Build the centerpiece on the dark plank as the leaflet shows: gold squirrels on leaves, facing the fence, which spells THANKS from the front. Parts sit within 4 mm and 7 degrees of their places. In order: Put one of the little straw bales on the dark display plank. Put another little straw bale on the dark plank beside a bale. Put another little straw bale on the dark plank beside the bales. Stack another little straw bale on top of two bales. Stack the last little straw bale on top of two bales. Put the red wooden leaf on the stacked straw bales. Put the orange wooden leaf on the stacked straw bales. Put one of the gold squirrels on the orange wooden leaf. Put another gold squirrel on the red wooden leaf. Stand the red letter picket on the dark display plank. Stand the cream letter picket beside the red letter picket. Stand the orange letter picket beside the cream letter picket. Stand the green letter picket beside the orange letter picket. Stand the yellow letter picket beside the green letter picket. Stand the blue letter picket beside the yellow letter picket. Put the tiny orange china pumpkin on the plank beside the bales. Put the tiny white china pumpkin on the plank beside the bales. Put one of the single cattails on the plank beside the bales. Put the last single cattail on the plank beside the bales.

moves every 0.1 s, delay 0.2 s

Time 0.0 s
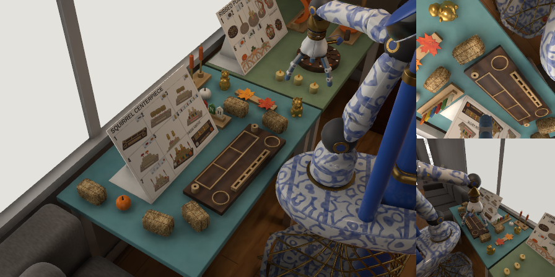C544 R580758599500600501474501403142t500418647i571541647m429541647e622684529

hold
R500498500
R500492500e500492500
R500484500e500483500
R500478500e500479500
R500474500e500480500
R500477500e500480500
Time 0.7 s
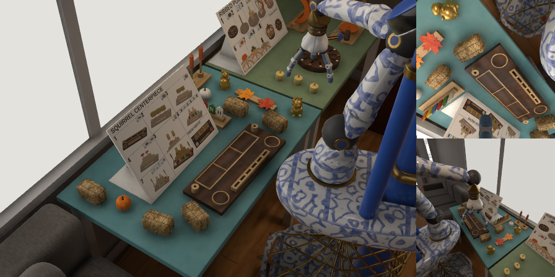C544 R580750599500600501474501403142t500418647i571541647m429541647e622678529

R500479500e500480500
R500481500e500480500
R500481500e500480500
R500480500e500480500
R500480500e500480500
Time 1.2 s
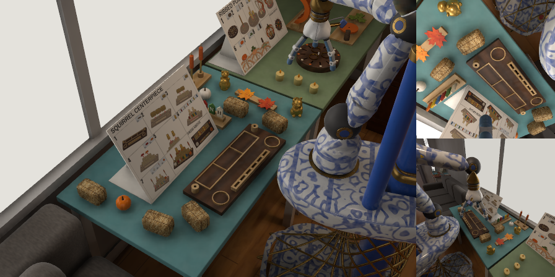C544 R580739599500600501474501403142t500418647i571541647m429541647e622667529

R500482500e500480500
R500488500e499481501
hold
hold
hold
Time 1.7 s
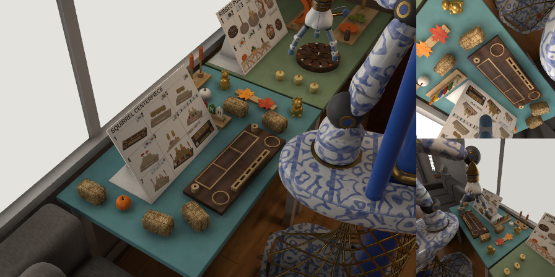C544 R580732599500600500474500403142t500418647i571541647m429541647e622658529

hold
hold
R498503501
R495508501
R493515501
R493522502
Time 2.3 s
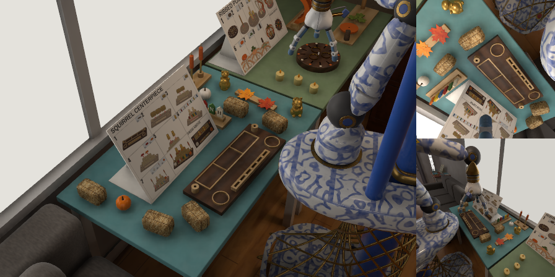C544 R579734599500600501474500403142t500418647i571541647m429541647e621657530

R492528502
R490532502t500503500i498499500m502499500
R489534502500499500500t500508500i493496500m507496500
R489534503t500512500i490494500m510494500
R490531503t500511500i490495500m509495500e467496508
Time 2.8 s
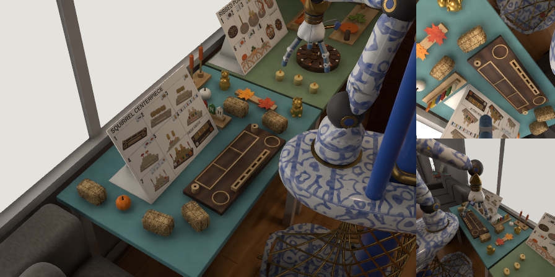C544 R574750600500600500475500403141t500422647i568539647m432539647e609655534

R492526502t500508500i491495500m509495500e482499511
R493525503502500501500t500506500i491495500m509495500e504503519
R492530504t500505500i491494500m509495500e517508530
R491534504t500505500i491494500m509495500e517511537
R489535503500499500500t500506500i491494500m509495500e510513538
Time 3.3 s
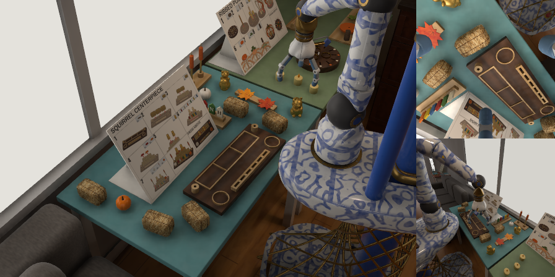C544 R570764601500600501475500403112t500435647i555532647m445532647e604656544

R489535502t500507500i490495500m509494500
R490535502t500508500i496498500m503498500
R490534503t500508500i496498500m504498500
R490534503t500508500m503499500
R491534502t500501500i493496499m508496499
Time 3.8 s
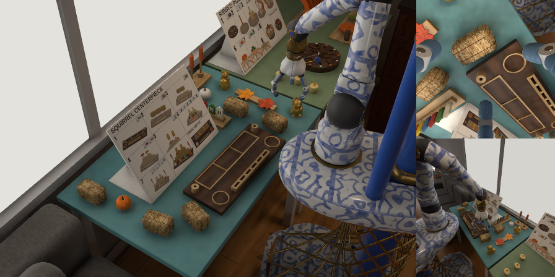C544 R564784602500600499476499403088t500445647i543525647m456525647e607664566

R491534502t500499500i500500499m500500499e496522532
R492531502501499500500t500503500i500500499m500499500e500524531
R494527502t500515498i486492497m514491497e501522525
R495522501t500500499i501500500m499500500e501519519
R497515501t500501500i502501501m498501500e501514513
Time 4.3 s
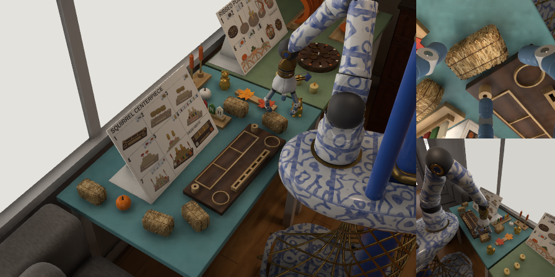C544 R559805603500600499478499403075t500453647i538522646m461522646e605677583

R499509501t500495500i508505501m492505501e501508508
R500504500501500500500e500503504
R500501500i502501500
hold
hold
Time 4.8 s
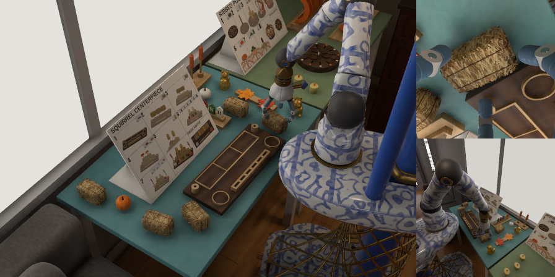C544 R558810603500600500478500403078t500452646i541524646m459523646e605681588

R500506499500501500500e503507505
R501512498e507514510
R501516498e507518513
R500518498e506520514
R500516499e505517511
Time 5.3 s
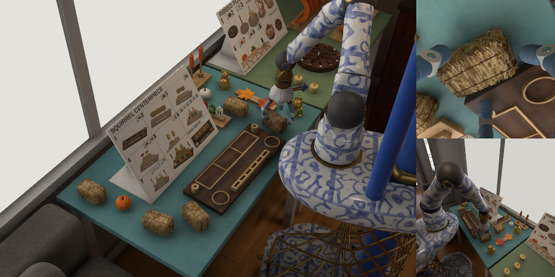C544 R559813603500600500477500403079t500452646i541524646m459524646e607687591

R500512499e504514508
R500506499
hold
R500500500
Rt500503500i498499500m502499500
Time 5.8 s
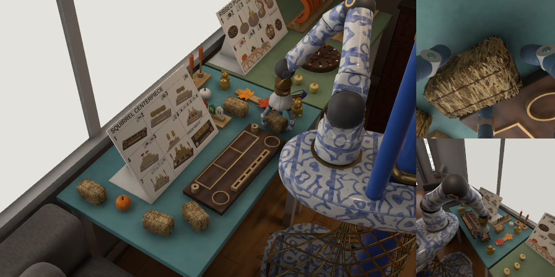C544 R559820602500600500477500403079t500452646i541524646m459524646e609693595

Rt500508500i493496500m507496500
Rt500512500i490494500m510494500
Rt500511500i490494500m510494500
Rt500511500i490494500m510494500
Rt500501499i498499499m503498499
Rt500504499i494497498m507496498
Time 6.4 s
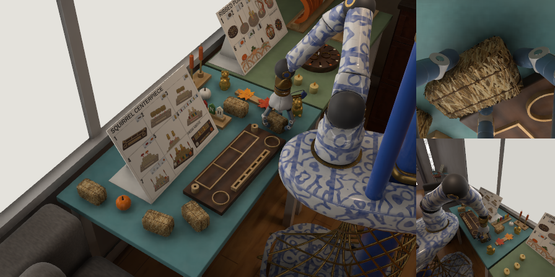C544 R559820602500600500477500403060t500462647i533519647m467520647e609693595

Rt500507497i490494496m511493496
Ri490495497
R500497500m510494497e504501500
R500494500e508501499
R500492500e509500498
R500490500e509499496
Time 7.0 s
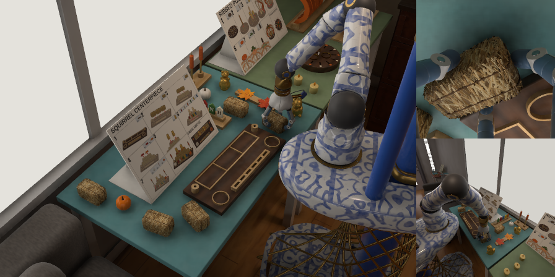C544 R559819602500600500477500403059t500462646i532518646m467519646e610693595

R501490500
R500492500
hold
hold
hold
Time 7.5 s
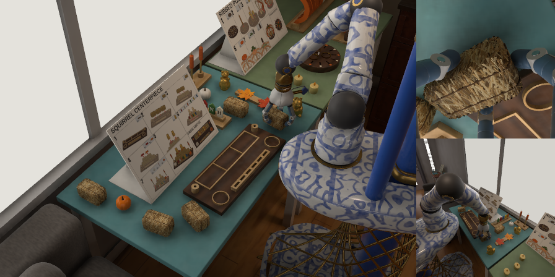C544 R559815602500600500477500403059t500462646i532518646m467519646e613691593

R499490499500501500500
R497481497500502500500m509493497
R489476489500507500500
R479475481500513500500
R470482473499520500500
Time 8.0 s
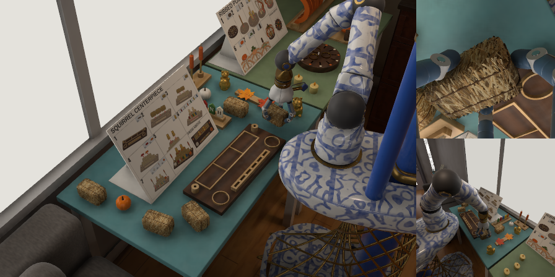C544 R556807600500600500471500404059t500462646i532518646m467519646e613686589

R466491468499526500500
R464497466500530500500
R464500466500532500500
R465500467500532500500e455493493
R466500468500532500500i492495498e456494491
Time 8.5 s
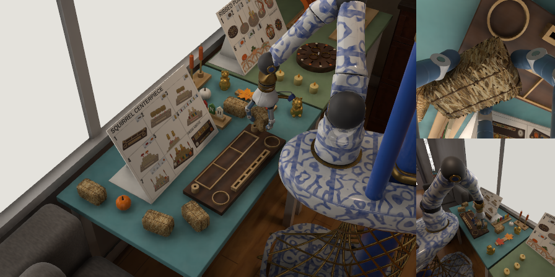C544 R538802583501600501429501430059t500462646i532518646m467518646e593679586

R465499468500532501500e459496489
R465499468500532501500e460498488
R464500467500531501500e460500486
R464502466500529501500
R468509470499524500500e465513495
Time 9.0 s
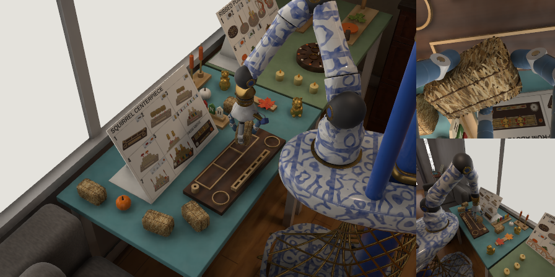C544 R517803563501600501401501489059t500462646i532518646m467518646e568677579

R475516477499517500500e471523506
R485518487500509501500e482524512
R495516495e491520513
R500509499e497511508
Re500503503
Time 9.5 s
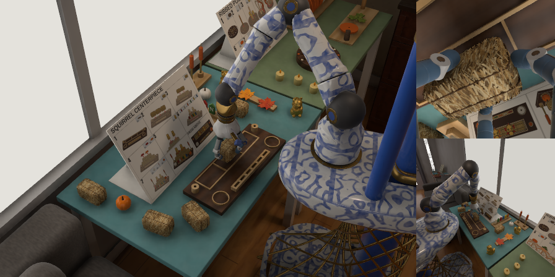C544 R507810554502600501401502511059t500462646i532518646m467518646e555688582

R500500500
hold
hold
R499504499501501500500
R498508499e495509503
R498509499e497512507
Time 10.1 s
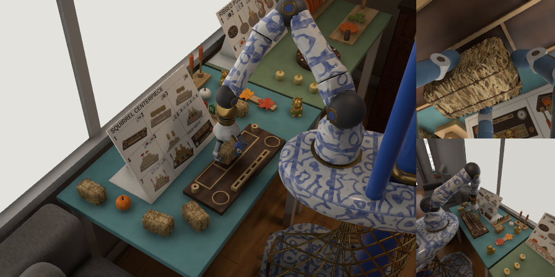C544 R507811554501600501401501511059t500462646i532518646m467518646e554689582

R500508500e498511507
R500505500501500501500e499506504
Rt500506499i494496499m507495498e500502501
R500500500500500500500t500502500i498499500m502498500
Rt500499500i500501500m499500500
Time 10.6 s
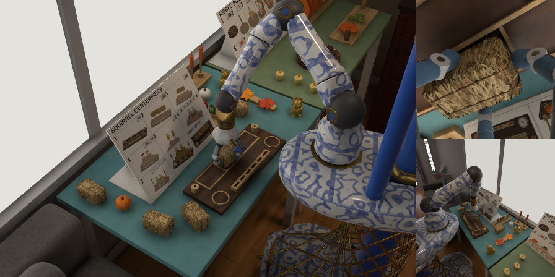C544 R507815554500600502401500511059t500462646i532518646m467518646e553693585

R500500500t500499500i501501500m499501500
Rt500498500i502501500m499501500
Rt500498500i503501500m498501500
Rt500495500i505503500m496502500
Ri505503500
Rm497502500
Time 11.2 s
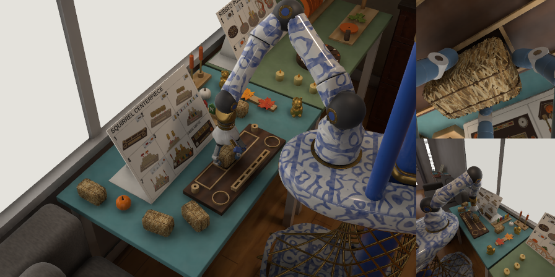C544 R507815554501600502401500512066t500458646i535520646m464520646e553694585

hold
Rm499501500
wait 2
R500493500
R500486500t500497500i502502500m498502500
R500483500
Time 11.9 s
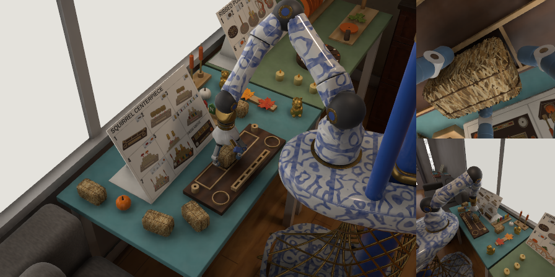C544 R507815554501600502401501512073t500455646i539522646m461522646e553693585

R499481499m498501500
R495478494500499500500
R490477487500497500500
R480484477500494501500
R471492468500491501500
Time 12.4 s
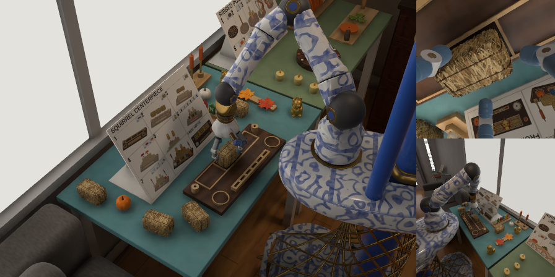C544 R505804552500600502401500510078t500453646i540524646m459523646e557687582

R468497463501489501500
R468499462501488502500
R467500463501487503500
R467500463501486503500
R468500462501485502500
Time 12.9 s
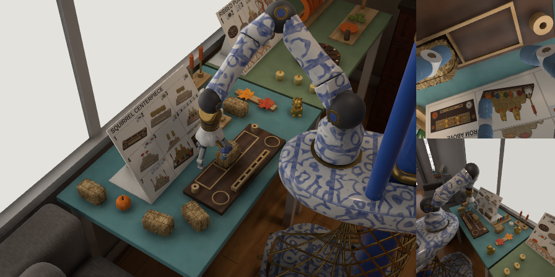C544 R489801533497600504400498491078t500453646i541524646m459523646e540692573

R468500463501485503500
R467500463501485503500
R468500463501486503500
R471500466501487503500e477527483
R473499468502488502500e476557498
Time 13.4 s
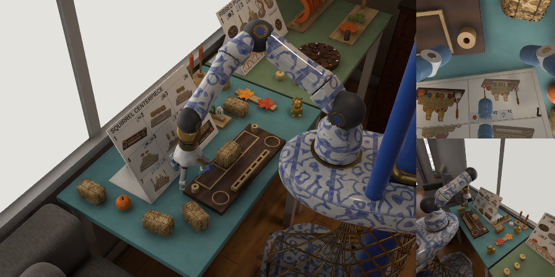C544 R471801512493600505407495463078t500453646i541524646m459523646e525702560

R477500475501490502500e479582507
R486501489e489560505
Re498523503
hold
hold
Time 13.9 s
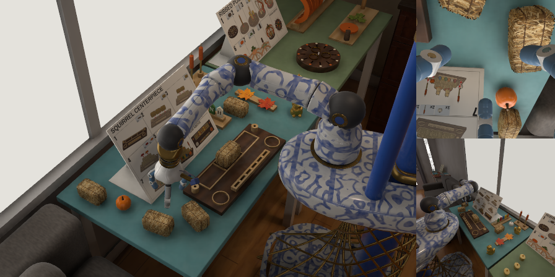C544 R460801499490599505415494448078t500453646i541524646m459523646e516729560

hold
R499498500500500501500
hold
hold
hold
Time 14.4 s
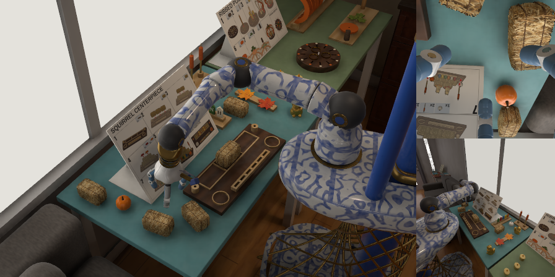C544 R459801500489599505415493448078t500453646i541524646m459523646e517729560

R500499499
hold
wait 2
R499499500500499501500
hold
R500499500
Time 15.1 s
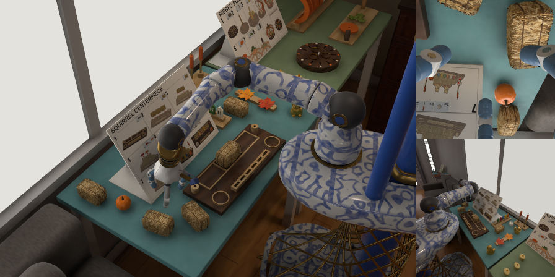C544 R459800499488599505415492448078t500453646i541524646m459523646e517729560

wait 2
R503491500e502489501
R507481500499500499500e504476501
R516473501e510460503
R525469503500499498500e516452505
R533466504500499497500e519460510
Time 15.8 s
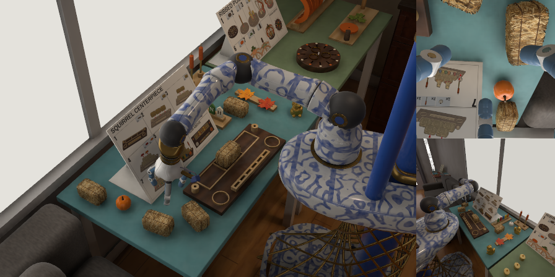C544 R461795499488599504415492448078t500453646i541524646m459523646e519718561

R537465504499499497500
R539465504499499496500
R539465504499499496500
R538465504499499496500
R538465504499499495500
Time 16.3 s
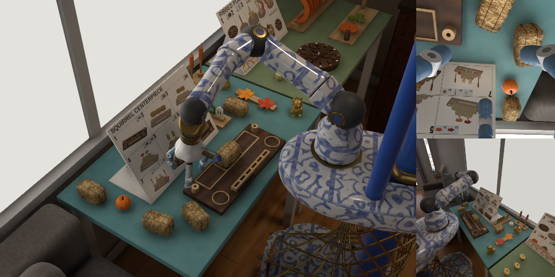C544 R480776501492600502416494446079t500453646i541524646m459523646e531700568

R539465504499499495500e521485513
R539466504499499496500e522487513
R536468504499499496500e521488510
R532472503499499496500e518490508
R524481503e513493506
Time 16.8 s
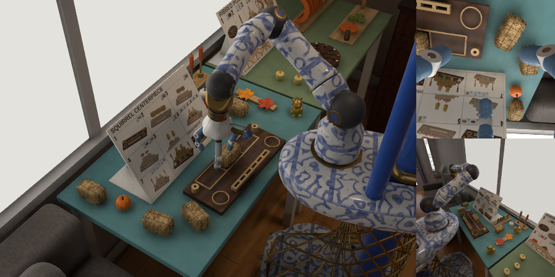C544 R502757503497600500416498445079t500453646i541524646m459523646e544691575

R516489503500499498500e508496504
R508495501e503499501
hold
hold
hold
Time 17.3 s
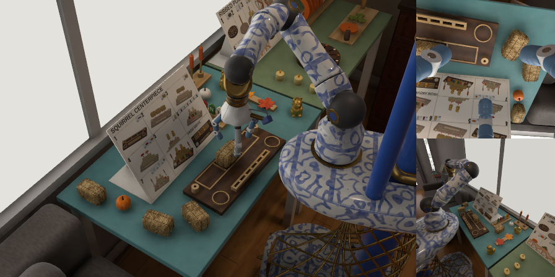C544 R511749504500600499417500444079t500453646i541524646m459523646e548689577

hold
R500498501
R499492502499501502500e508494501
R497485504499502504500e516487501
R496477506499503506500e523482500
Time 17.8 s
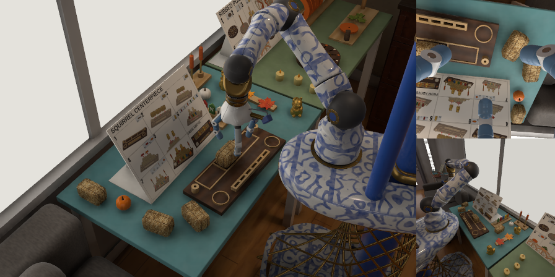C544 R511748505499600499417499444079t500453646i541524646m459523646e549687578

R496470506498503508500e531477498
R496465506499503510500e538472494
R497461504500503511500e542469487
R497459500501502512500e545467480
R498460496502501512500e546467471
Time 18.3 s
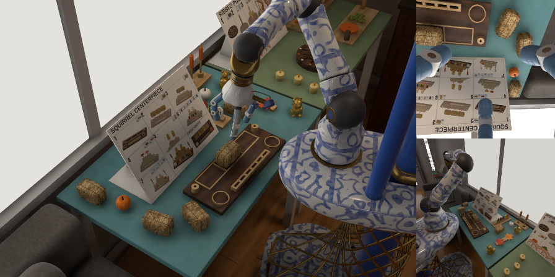C544 R508730508483598497415484450079t500453646i541524646m459523646e568674575

R498465490504500511500e544468461
R495472483506499510500e538470451
R491481477508498509500e530474443
R487493473508498506500e519479437
R482507471508497503500e506485434
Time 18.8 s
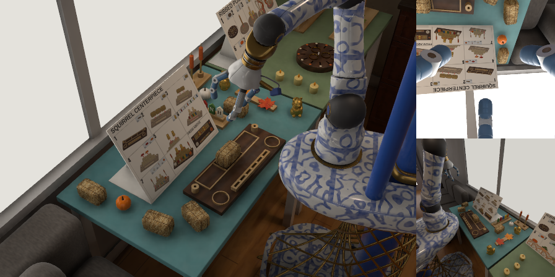C544 R505712502463593506420471447079t500453646i541524646m459523646e590657551

R476522471508496499500e492492435
R471536475507496496500
R468547480505496494500
R468555486503496492500e459510457
R470561492500497491500e452514470
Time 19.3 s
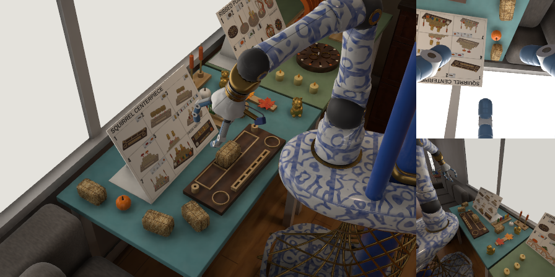C544 R491727487466592517423483438079t500453646i541524646m459523646e582654515

R472564499497499490500e450518481
R477563501495499490500e452520489
R482559504493500491500e456521497
R486552506492501492500e461520503
R489544506492502493500e466518507
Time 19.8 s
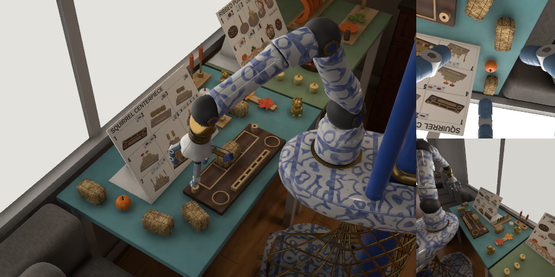C544 R477765486486598511422496437079t500453646i541524646m459523646e555665505

R493536505493502495500e473515508
R495527504495501497500e481512508
R497517503496501498500
R499508502
R500502501499500500500
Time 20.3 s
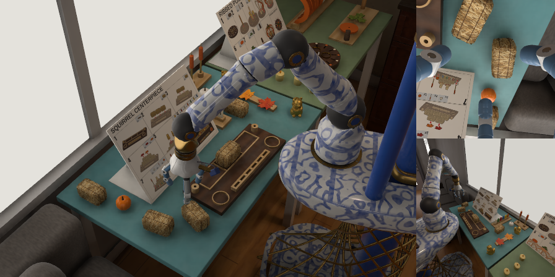C544 R474781488495600503420497440079t500453646i541524646m459523646e541673508

hold
hold
R493501500
R485505499501500501500
R476516499501500502500
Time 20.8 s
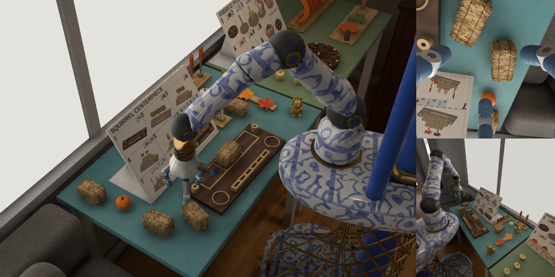C544 R472781488495600502420497440079t500453646i541524646m459523646e540674508

R470526499501500504500
R466533499502499505500
R465535498502499505500
R468535499502500504500
R474534500501500504500
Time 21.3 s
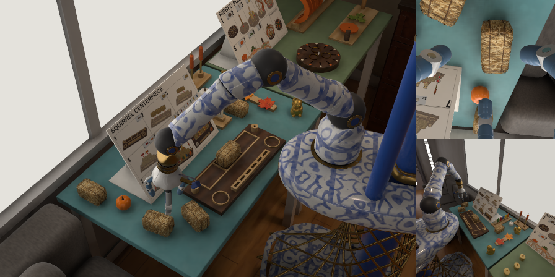C544 R456796487489599505421494439079t500453646i541524646m459523646e527689504

R484527499
R493519499
R497510500
hold
hold
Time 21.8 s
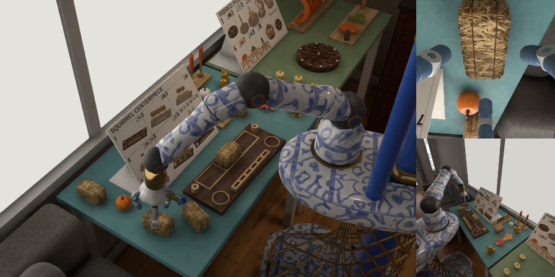C544 R447809487486599506421493438079t500453646i541524646m459523646e520701502

hold
hold
R500506500
R500513501501500500500
R500517501
R500518501
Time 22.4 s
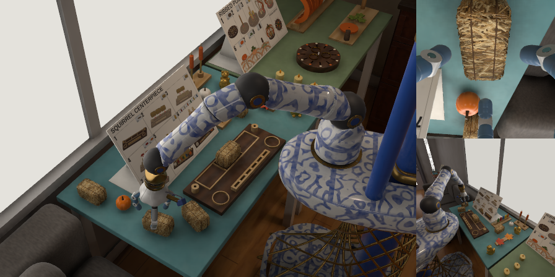C544 R447810487486599506422492438079t500453646i541524646m459523646e520702502

R500516501
R500512501
R501507500
hold
hold
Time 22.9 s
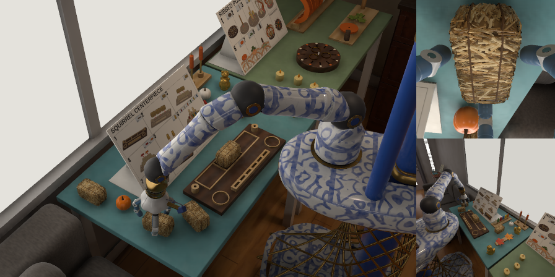C544 R447819488486599507422493438079t500453646i541524646m459523646e518707501

Rt500503500i498498500m503499500
Rt500508500i493496500m507496500
Rt500512500i490494500m510494500
Rt500511500i490494500m510494500
Rt500511500i490494500m510494500
Rt500501500i498498500m503499499
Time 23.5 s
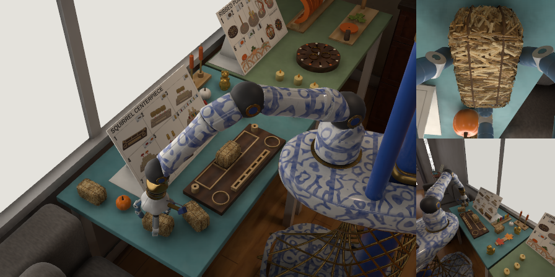C544 R447819488486599507422493438063t500461646i534520646m466520647e518707501

Rt500504498i494496498m507496497
Rt500507497i489493496m511494496
Rm510494497
R500497500i490494497
R500494500
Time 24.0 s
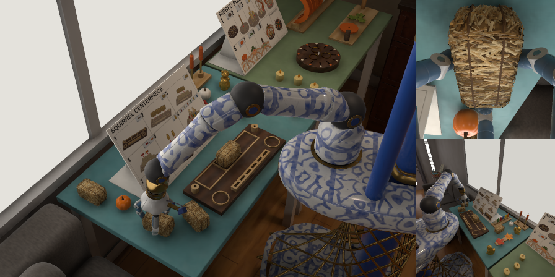C544 R447819488486599507422493438059t500462646i533519646m467518646e518707501

R500491500
R500490500
R500490500
R500492500
R500495500
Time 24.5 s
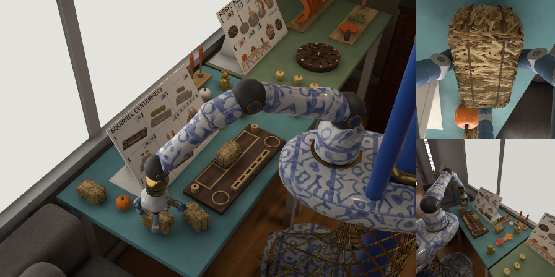C544 R447814488486599507422493438059t500462646i533519646m467518646e519704501

hold
hold
hold
R501491501
R502481503500499500500
R508471508500496500500
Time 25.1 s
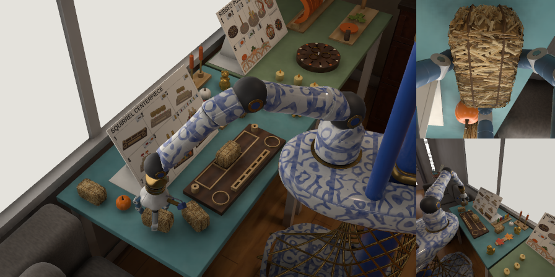C544 R447813488486599507422493438059t500462646i533519646m467518646e520702502

R515468515500491499500
R523472525500483498500
R530480533500476497500
R533489535500471497500
R533495534500468498500
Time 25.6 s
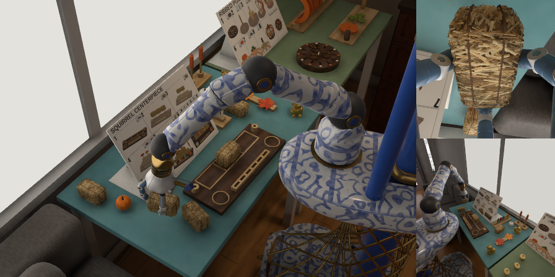C544 R456799496486599504435494424059t500462646i533519646m467518646e528685512

R532498534500467498500
R531499534500468498500
R531500533499468499500i491493498
R532501534499468500500
R533504535499470500500
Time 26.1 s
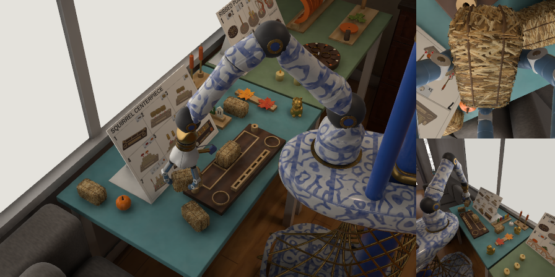C544 R474797515489599497490496401059t500462646i533519646m467518646e536675533

R533510535499473500500
R527520528499480500500
R519527519500487500500
R509525510500493500500
R503519504
